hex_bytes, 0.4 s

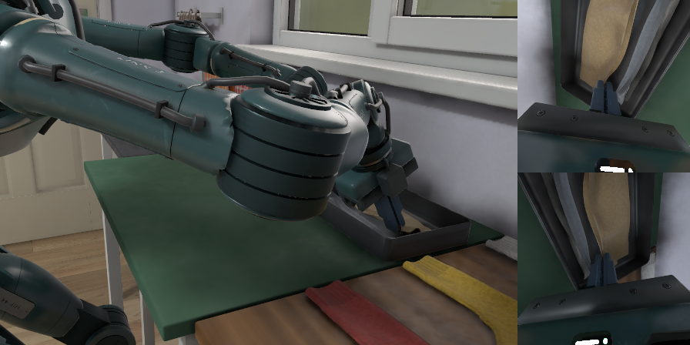R 219 291 650, 44 87 21, 78 -49 40, 2. L 166 288 779, 44 87 22, -78 50 -39, 3. Base. Camera 327, 1 32 95, 100 -3 0

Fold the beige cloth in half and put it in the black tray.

7FF8567EA800800800D0E7FC7B17E4800800800D28800800800
